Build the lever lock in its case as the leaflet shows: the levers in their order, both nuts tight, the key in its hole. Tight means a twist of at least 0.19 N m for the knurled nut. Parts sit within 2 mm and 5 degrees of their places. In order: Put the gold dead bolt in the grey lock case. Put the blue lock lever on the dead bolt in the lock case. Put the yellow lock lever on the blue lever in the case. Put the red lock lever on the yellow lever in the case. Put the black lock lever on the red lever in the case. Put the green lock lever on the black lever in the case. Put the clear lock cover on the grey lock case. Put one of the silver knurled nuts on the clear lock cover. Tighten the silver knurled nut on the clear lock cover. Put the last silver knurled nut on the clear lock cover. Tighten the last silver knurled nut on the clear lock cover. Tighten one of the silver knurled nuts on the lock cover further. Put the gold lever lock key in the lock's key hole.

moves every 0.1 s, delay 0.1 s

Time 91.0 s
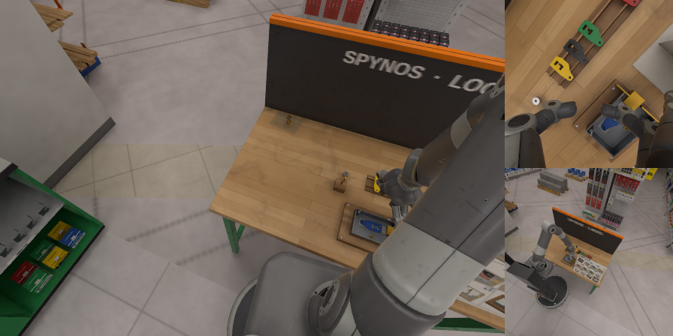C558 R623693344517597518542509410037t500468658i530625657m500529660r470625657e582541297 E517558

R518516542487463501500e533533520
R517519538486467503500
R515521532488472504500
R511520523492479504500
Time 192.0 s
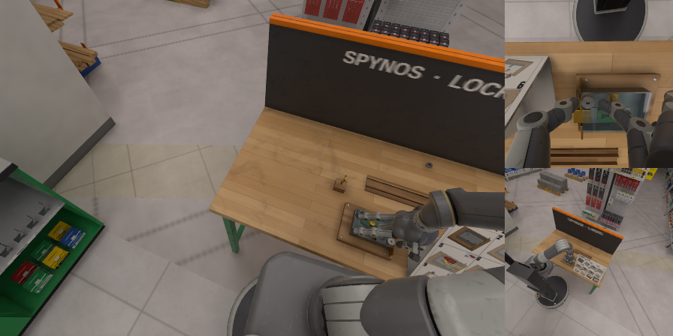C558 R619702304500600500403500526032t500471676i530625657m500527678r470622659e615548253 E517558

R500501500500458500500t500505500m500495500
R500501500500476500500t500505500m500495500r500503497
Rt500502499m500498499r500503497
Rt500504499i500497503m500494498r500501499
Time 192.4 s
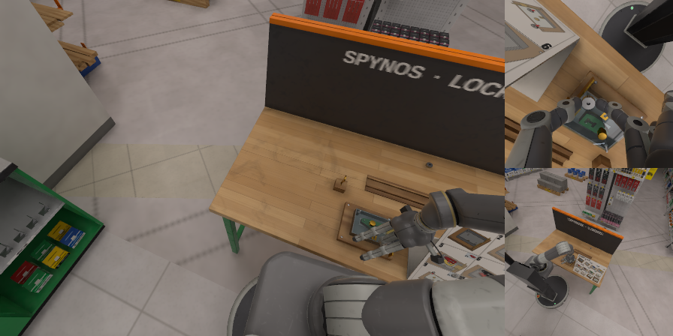C558 R619702304500600500403500477022t500476676i530625657m500521678r470621660e616549251 E517558

Rt500507497i500493506m500489496r500498502
R500500500500507500500t500509497i500493506m500487495r500494505
R500500500500526500500t500510497i500492506m500487496r500492506e499498503
R500500501500543500500i500492506r500492506
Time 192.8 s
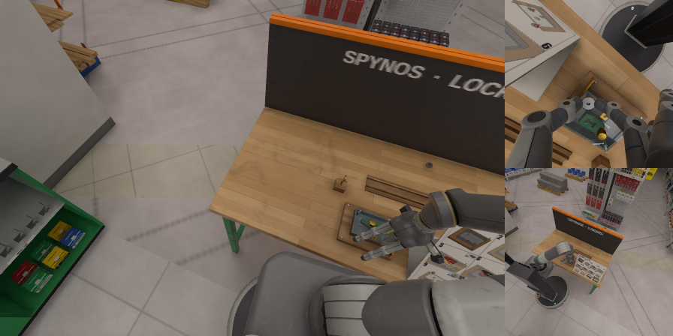C558 R619702304500600500401500486019t500477675i530618662m500519677r470617664e616549252 E517558

R499500501500549500500i500492506r500494504
R499499501500550500500i500492505m500487495r500495504
R499500501500550500500i500492505r500495503e493495508
R500500500500551500500i500493504r500495503
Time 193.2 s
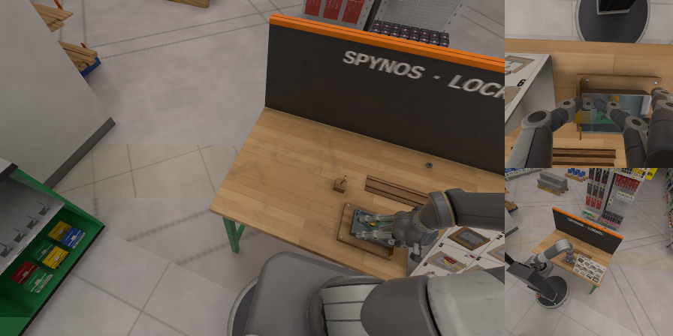C558 R619702304500600500418500558019t500477676i530608670m500519678r470609670e613547257 E517558

R500500500500552500500i500493504
R500500501500553500500i500494503r500496502
R500500501501553500500
R500500500501552500500i500496502r500496502
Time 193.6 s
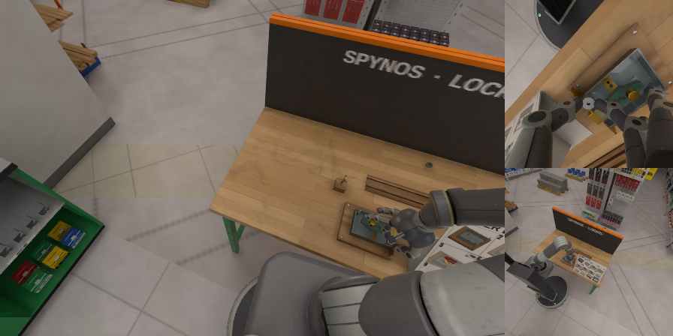C558 R619702304500600500484500599019t500477676i530600674m500519677r470603673e608544263 E517558

R499500500500552501500i500496502r500496502e493496511
R499500500500552501500
R501500500500552500500
R502500499500553500500t500507498m500490497r500498501
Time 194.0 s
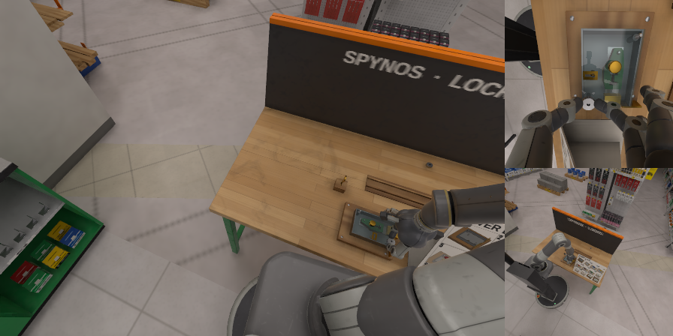C558 R619702305500600500560500580018t500478676i530597676m500519677r470599675e604542269 E517558

R501501499500552500500t500502499i500500499m500497499r500500499
R500501500500548500500t500499500i500501500m500501500r500501499e492498512
R500501499500530500500t500497500m500502500r500502499
R500500499500510500500t500496500i500501500m500503500
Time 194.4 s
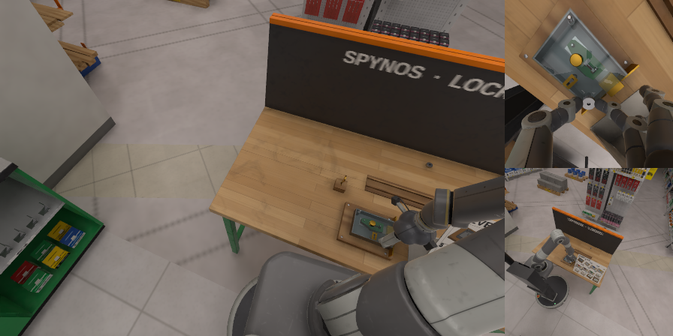C558 R619702304500600500598500519021t500477676i530597675m500521678r470599674e601541274 E517558

Rt500495500m500503500
Ri500513492m500504500r500512493
Rt500497500i500520487r500516490
Ri500520487r500516489
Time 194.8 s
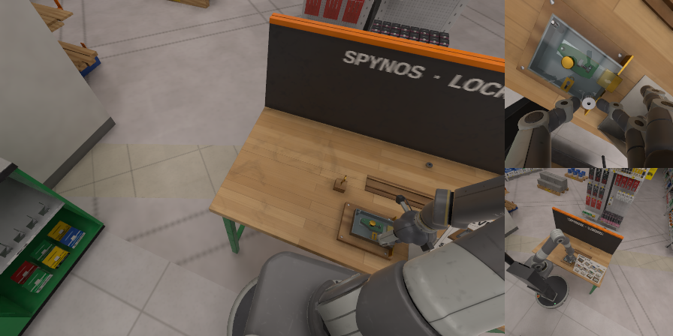C558 R619702304500600500599500515030t500472676i530604672m500525678r470606671e601541274 E517558

R500498500i500514490r500513490
R500495500i500509493m500501500r500509492
R500488500r500506495
R500481502i500503497m500501500r500502498
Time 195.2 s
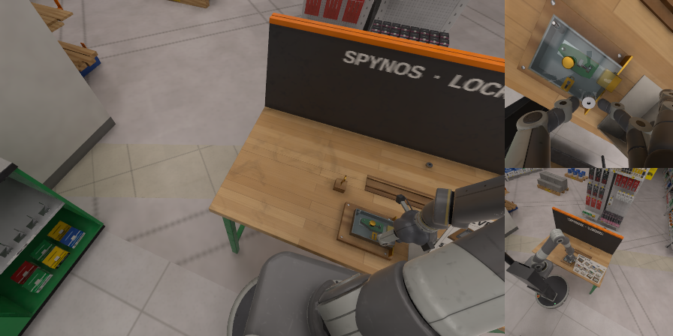C558 R619701304500600500599500516032t500471676i530622659m500526678r470622659e599539272 E517558

R501477509501501500500
R504477517501503499500r500501499
R507480528501504499500i500501499r500502498
R508486539502505499500r500502499
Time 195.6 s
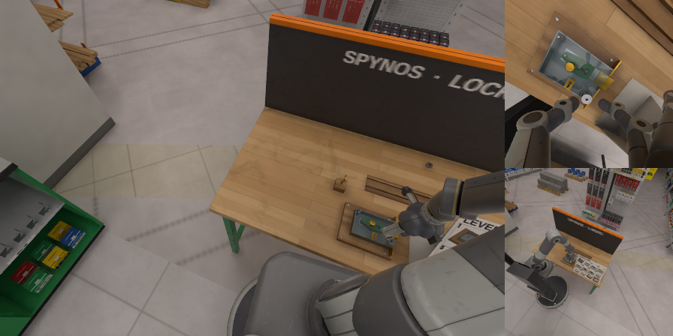C558 R620691310501600501599499513033t500471676i530624657m500527678r470623658e593535270 E517558

R510493547502506498500
R512497552503507498500e507511522
R514498553503507498500e509513521
R517498550503506498500
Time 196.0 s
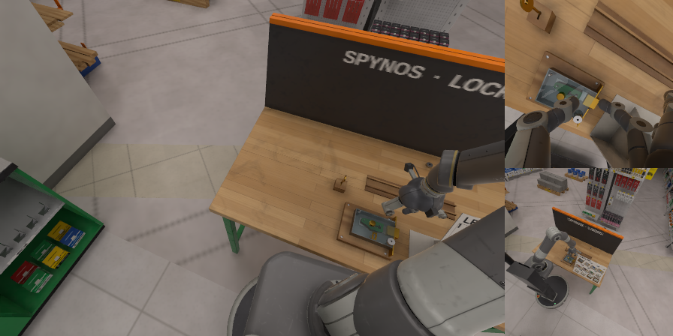C558 R625688331504600504600496503033t500471676i530624657m500527678r470625657e596539278 E517558

R523499547503505498500
R529499544504506498500
R535500540504506498500
R540502536504505497500
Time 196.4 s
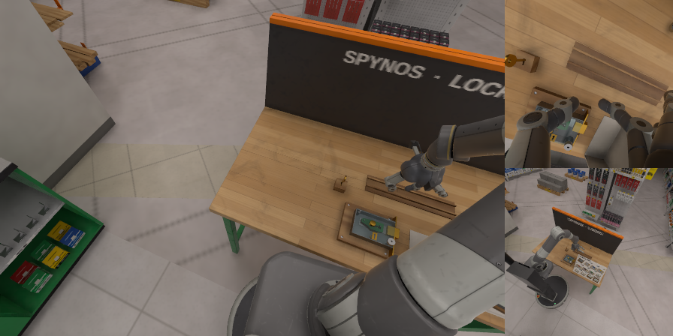C558 R637687351507599508600494494033t500471676i530624657m500527678r470625657e601547287 E517558

R542505533505506497500
R543507531506507497500
R545510529508508497500e521526508
R546514527509509497500e523528506
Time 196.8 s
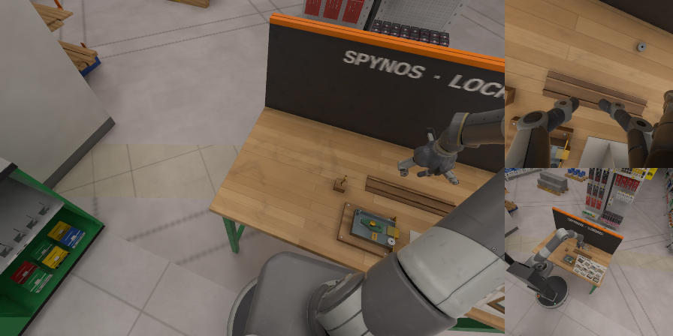C558 R655690366511598514598491483033t500471676i530624657m500527678r470625657e609558294 E517558

R546516525510510497500
R546516525511510497500
R545516525511509497500
R544517523510509498500
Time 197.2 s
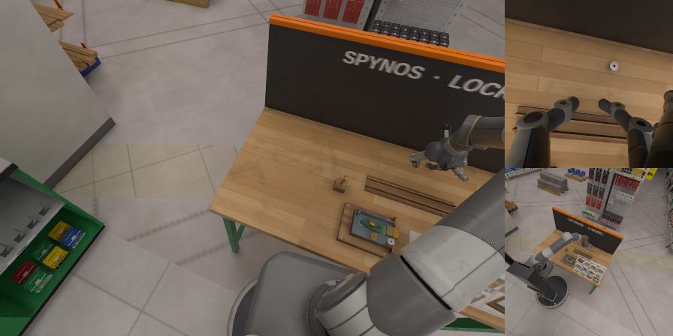C558 R675697378517595525594492468033t500471676i530624657m500527678r470625657e618573297 E517558

R538518520509508498500
R529518516507506498500
R519516510505504498500
R511513505504502499500
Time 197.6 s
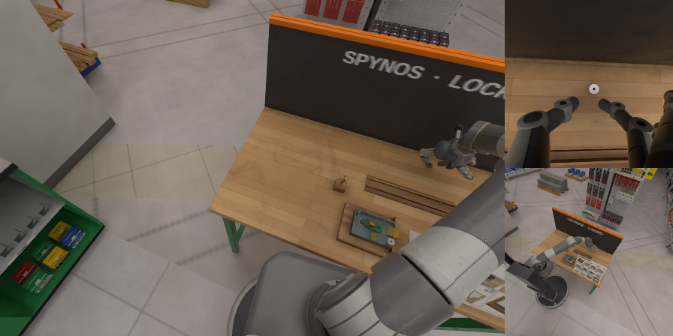C558 R690705386521592533590495458033t500471676i530624657m500527678r470625657e623588300 E517558

R505509501
R502505500
hold
hold
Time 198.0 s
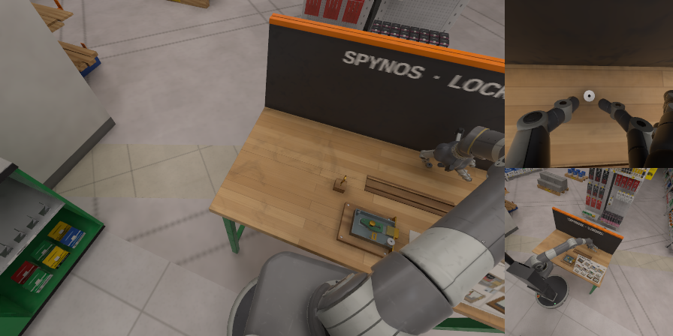C558 R692708387522591535590495457033t500471676i530624657m500527678r470625657e624590300 E517558

R500500500
hold
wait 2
R500503500
R502506501
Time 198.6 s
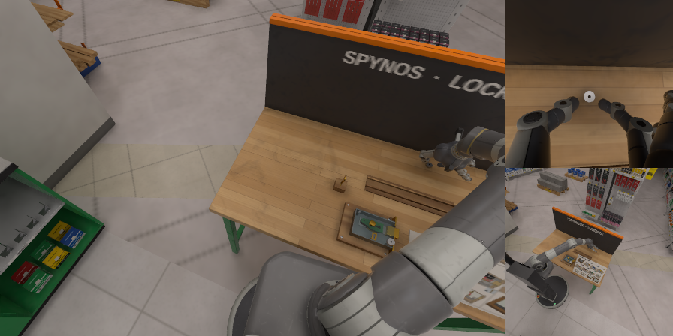C558 R692708387522591535590495457033t500471676i530624657m500527678r470625657e625591300 E517558

R503510503499501500500
R504513504
R503513504
R503511503
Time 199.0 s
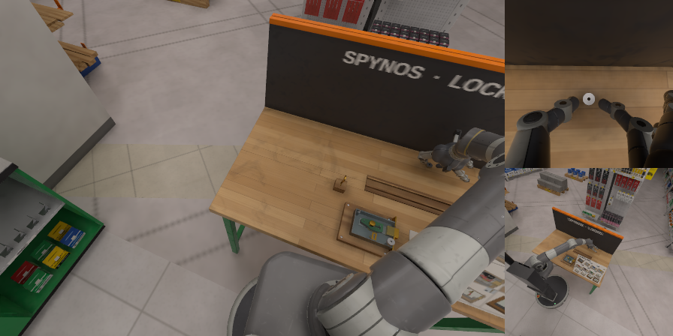C558 R694713388522591534590495456033t500471676i530624657m500527678r470625657e625597302 E517558

R502507502
R501504502
Rt500499500
hold
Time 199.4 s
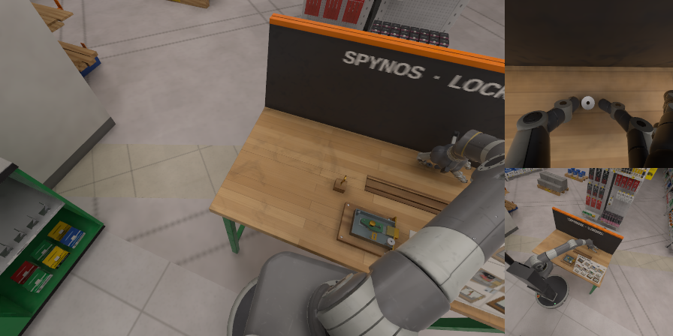C558 R695715389522591534590495456032t500471675i530624657m500527678r470625657e625599303 E517558

hold
R500503500t500503500m500495500
hold
hold
R501503500t500503501m500495500
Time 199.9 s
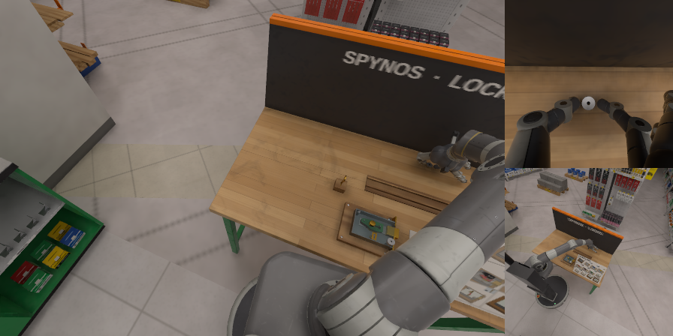C558 R694715390522591535590496456027t500473675i530624657m500523678r470625657e625599303 E517558

Rt500503501m500495500
Rt500504500
Rt500505500
Rt500501500m500499500
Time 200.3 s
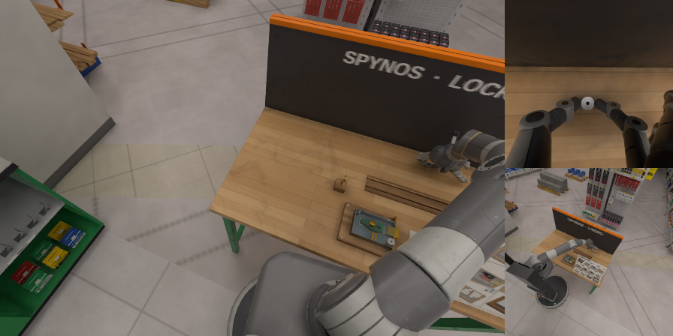C558 R694715390522591535590496456022t500474676i530624657m500519678r470625657e625599303 E517558

Rt500503499i500498502m500494498r500498502
Rt500503499i500493506m500493498r500494505
Rt500504499r500493506
Ri500492506r500493506
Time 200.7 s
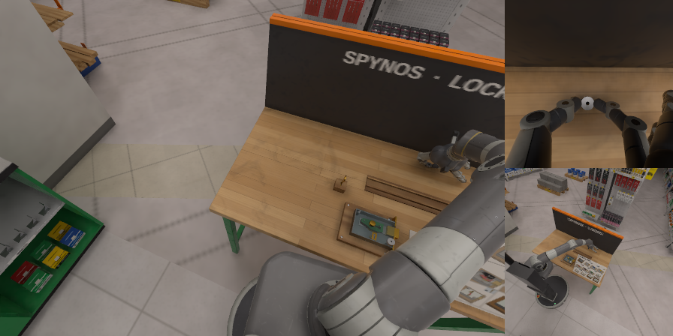C558 R694715390522591535590496456020t500475676i530620661m500518678r470621660e625599303 E517558

Ri500492506r500493505
Ri500492506r500495504
R501502499i500492505
R501501499r500497502
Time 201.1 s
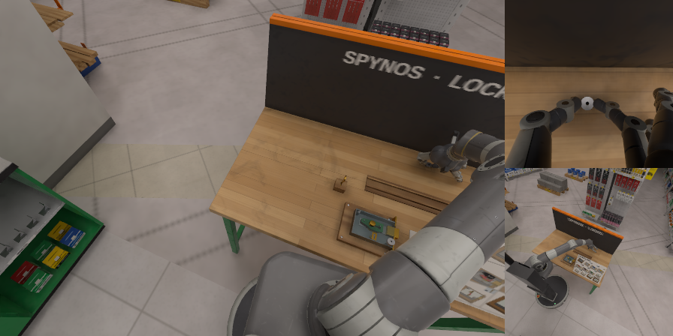C558 R694715390522591535590496456020t500475676i530611668m500518678r470614666e625599303 E517558

R500495499i500496502r500499500
R499487499
R494477497499499499500t500503499i500501500m500497499r500499501
R487472492498498498500i500502499r500496502
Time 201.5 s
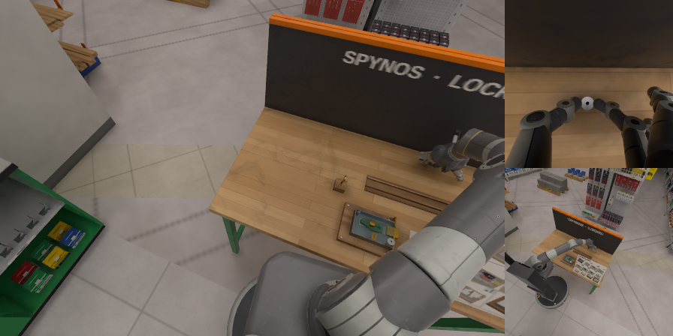C558 R694711389522591534590495456020t500475676i530606670m500518678r470612667e624593302 E517558

R479469487497496497500i500502499r500497502e490457490
R470470482496494496500i500502499m500496498r500500499e485452489
R463472478496493496500i500502499r500501499e478449491
R458475476495492496500
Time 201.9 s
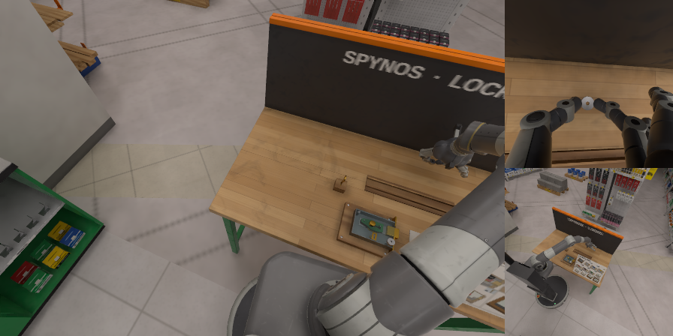C558 R683698383525591532592488463020t500475676i530609669m500518678r470610668e617572298 E517558

R457478474494491496500
R456482473494491497500m500495499
R455488472494491498500t500504499i500499500r500499501
R454493472494491499500i500498501m500494498r500497502
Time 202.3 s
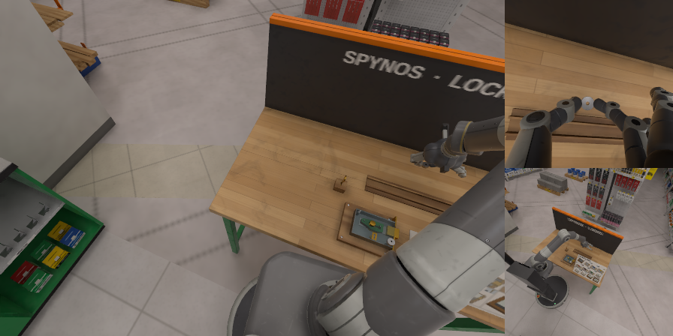C558 R664689371527592529595480476020t500475676i530610668m500518678r470610668e603554295 E517558

R453496472495490499500i500497501
R453499471495489500500i500497502r500497502
R452500471496489501500
R453502471497490501500
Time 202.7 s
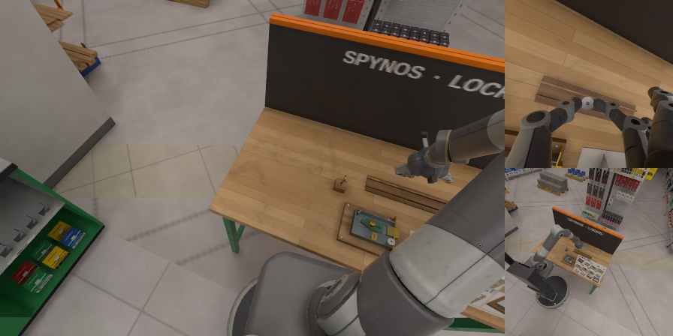C558 R644688359524593527597477493019t500476676i530607670m500518678r470607670e593543290 E517558

R453504470498489503500
R454505471500489505500
R457507471502489507500
R460509473503489508500
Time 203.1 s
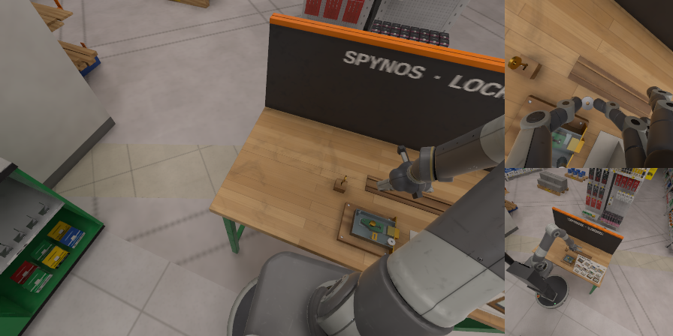C558 R623689346516594530598481509019t500476676i530606671m500518678r470606671e590537282 E517558

R463510476504490509500
R465512478505490509500
R469514480506491508500
R476513485505494507500
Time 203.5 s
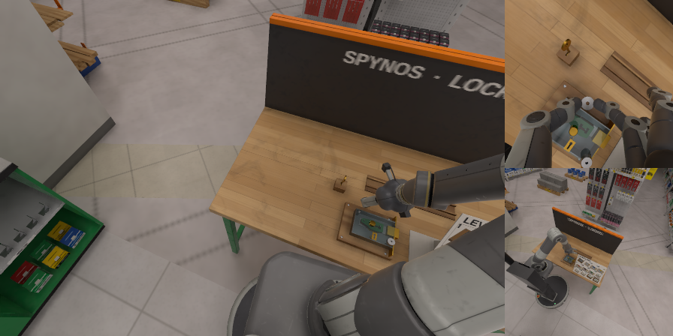C558 R607694335500593537597491523019t500476676i530606671m500518678r470606671e601540269 E517558

R484511491503496505500
R492509496
R498506499
R500503500t500503499i500501499m500496499r500501499
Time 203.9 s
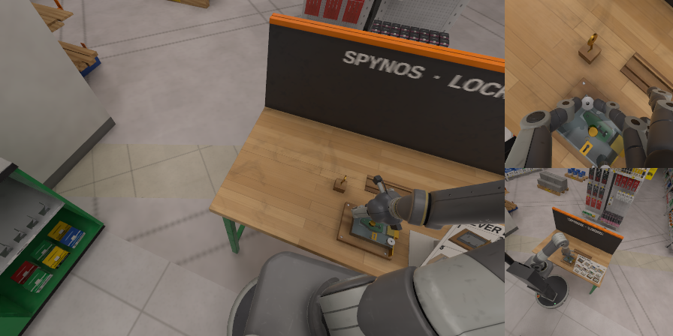C558 R600698332494591540596495528019t500476676i530606671m500518678r470606671e606543267 E517558

R500501500i500503498r500502499
Rr500503498
Ri500503498r500503498
hold
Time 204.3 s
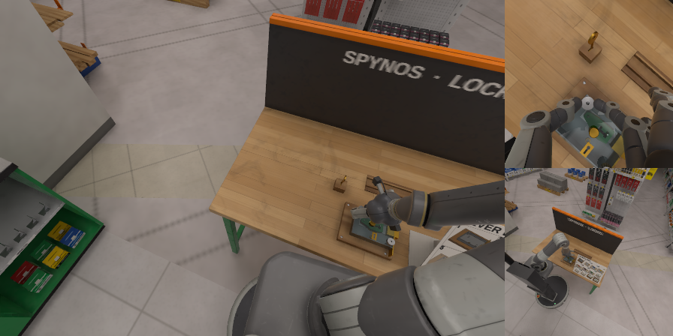C558 R601699332493591540596495527020t500476676i530609669m500518678r470609669e607543267 E517558

hold
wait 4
R501501500501499500500
R501503500
R501504500
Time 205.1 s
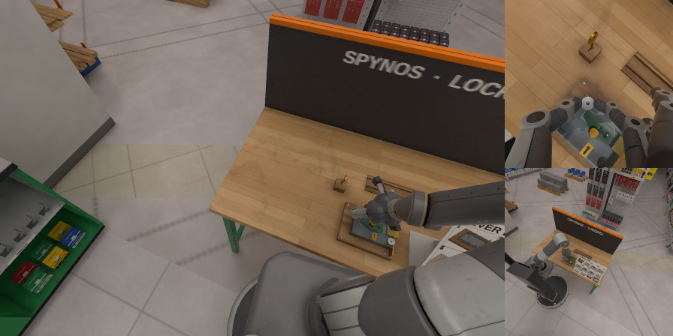C558 R601699332493591541596495528020t500476676i530610668m500518678r470610668e608544267 E517558

R500505500
R500505500
R500504499
hold
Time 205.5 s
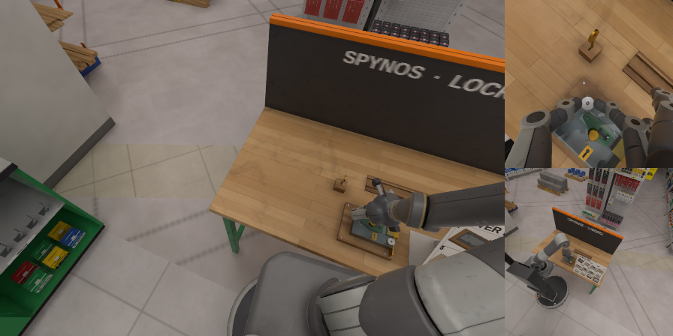C558 R601701332493591541596495528019t500476676i530610668m500518678r470610668e609546269 E517558

R500501500
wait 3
Rm500494498
Ri500498501r500498501
Ri500497502r500497502
Rt500504499r500497502
Rt500503499m500496498
Rt500501500i500501500m500498500r500501500
Rt500499500i500502499m500501500r500502499
Rt500498500i500501499m500502500
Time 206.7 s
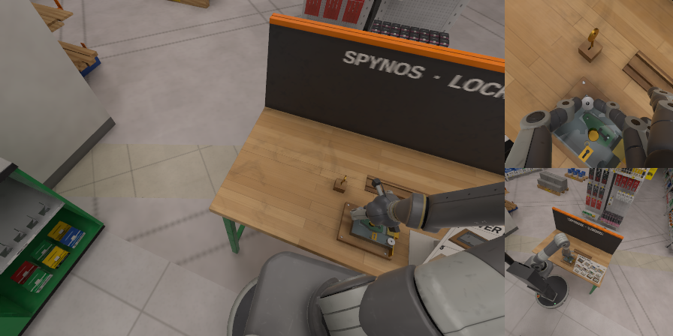C558 R601701332493591541596495528020t500475676i530608669m500519678r470608670e609546269 E517558

R500501500t500496500m500503500
Rt500495500m500504500
Rt500495500i500508494m500507500r500508494
Rt500499500i500512492r500512491
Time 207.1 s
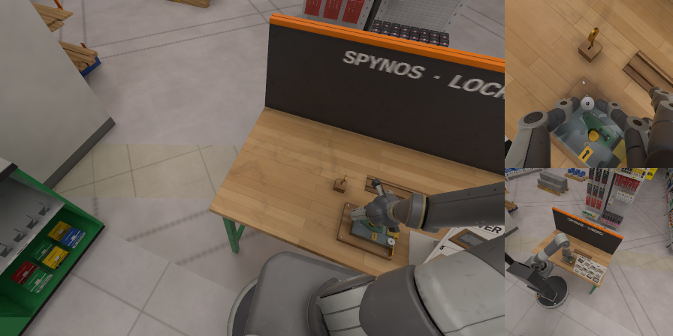C558 R601701332493591541596495528030t500470676i530610668m500523678r470610668e609546269 E517558

Ri500511492r500512491
Ri500509493r500509493
hold
Ri500504497
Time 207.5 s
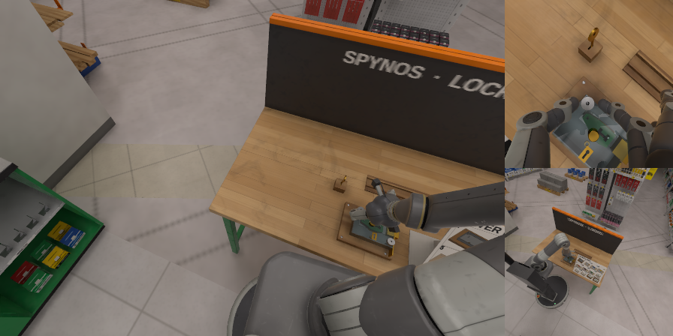C558 R601701332493591541596495528033t500471676i530622659m500527678r470623659e609546269 E517558

Rr500502498
hold
Rr500501499
hold
R500500500500499500500
R500500500498495498500
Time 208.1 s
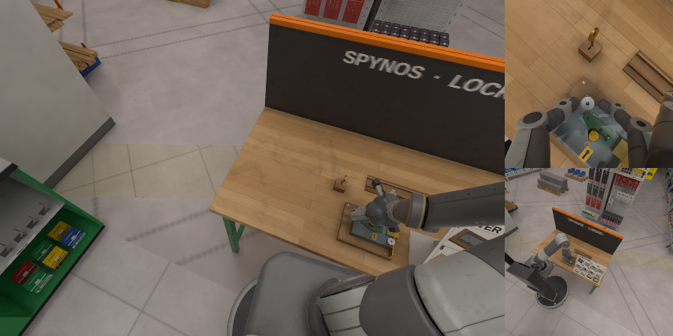C558 R601701332493591541596495528033t500471676i530625657m500527678r470625657e609546269 E517558

R500500501496489495500
R499500502493478490500
R498500503490468487500
R498500504487463487500
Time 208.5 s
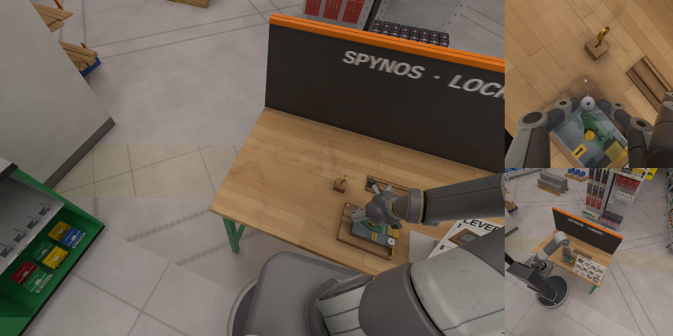C558 R601702332494595532585488552033t500471676i530625657m500527678r470625657e603544276 E517558

R499500503485460487500e488500521
R502500501485460489500
R506500498486463492500
R511499494490473496500
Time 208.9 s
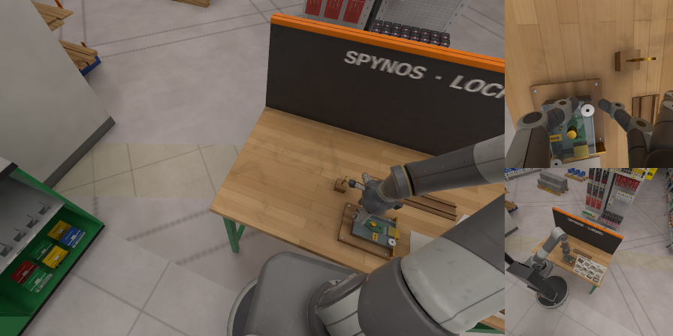C558 R598702333498600509539492592034t500470676i530624657m500527678r470625657e603545283 E517558

R516498493493483497500t500505500m500496500
R519497493496491497500t500505500m500495500
Rm500495500
R498500501499498499500t500505500m500495500
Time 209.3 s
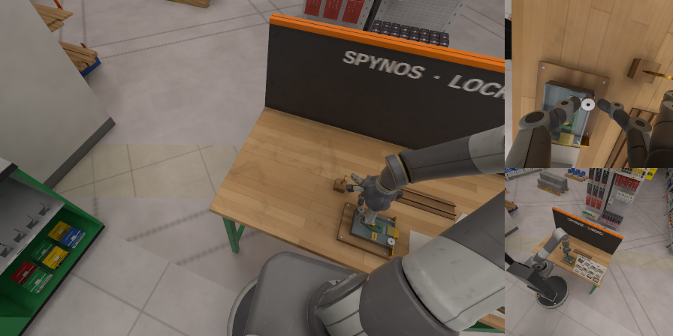C558 R600702333499600501518499598025t500475676i530624657m500524678r470625657e602547284 E517558

R496500502m500495500
Rt500503499m500495499r500499501
Rt500507497i500496503m500491496r500493506
Rt500510496i500491507m500487494
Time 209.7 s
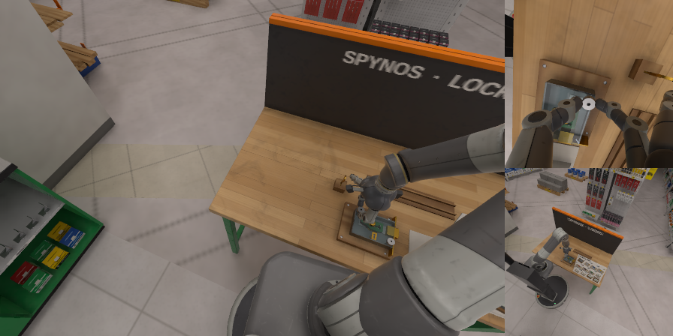C558 R600702333500600500517500599021t500477676i530624657m500521678r470624657e602546285 E517558

Rr500492506
Rt500510496i500492506m500487495r500492506
R500500500i500492506r500492506
Rt500510497i500492505r500492505
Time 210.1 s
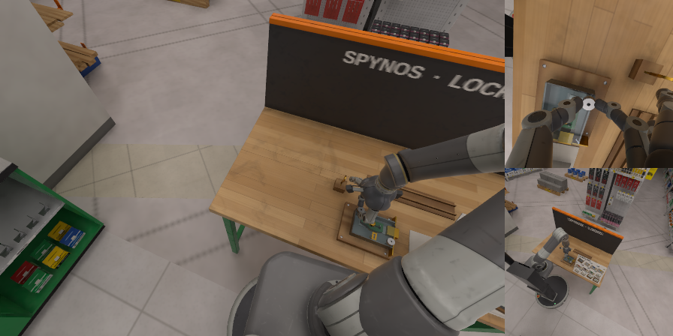C558 R600702333500600500517500599019t500478676i530614665m500520677r470614665e602546285 E517558

Ri500492505r500492505
R500500501500503500500i500492505r500492505
R500500501500522500500i500492505r500492505
R500500500500542500500i500492504m500487496r500492504
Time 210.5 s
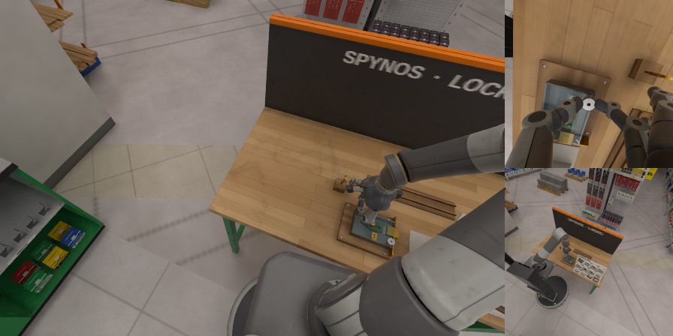C558 R600702333500600500523500597019t500478676i530604672m500520677r470605671e601546286 E517558

R500500500500551500500
R501500500500552500500i500496502r500495502
R501500500500552500500i500496502r500496502
R501500500500552500500
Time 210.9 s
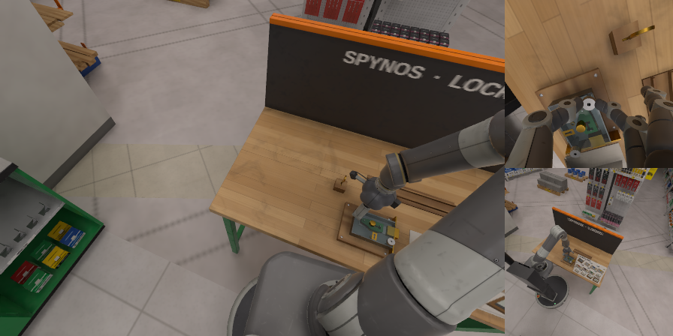C558 R600702333500600500584500554019t500478676i530597675m500520678r470597675e594544290 E517558

R501500500500552500500
R501500500500552500500
R501500499500552500500
R500500499500552500500e487498508
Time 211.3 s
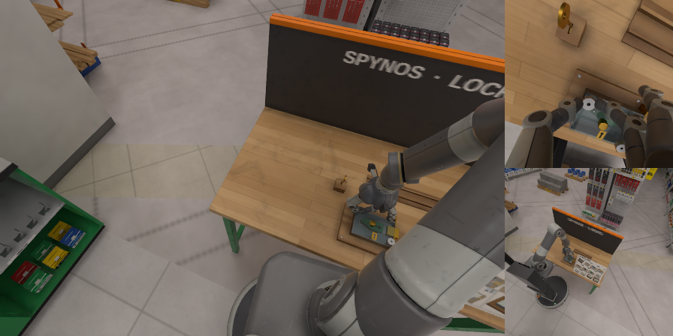C558 R600702333500600500597500476019t500478676i530595677m500520678r470595676e587542295 E517558

R500500499500552500500
R500500499500552500500
R500500499500552500500
R500500499500551500500t500508498m500490497e486500509
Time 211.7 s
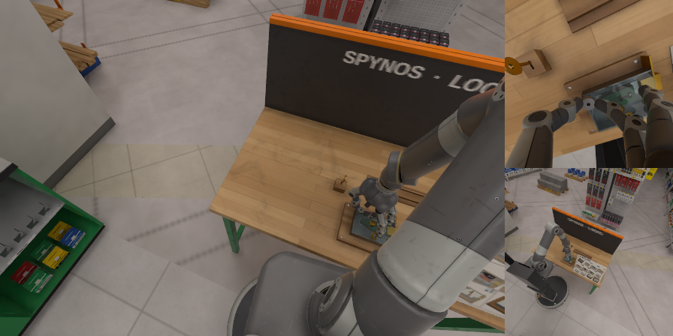C558 R600702332499600500549501413019t500478676i530595677m500520678r470594676e581542299 E517558

R499500499500551500500t500503499m500497499
R499500499499548500500t500499500m500501500
R500501499499529500500t500498500m500502500
R500501500500509499500t500497500m500503500
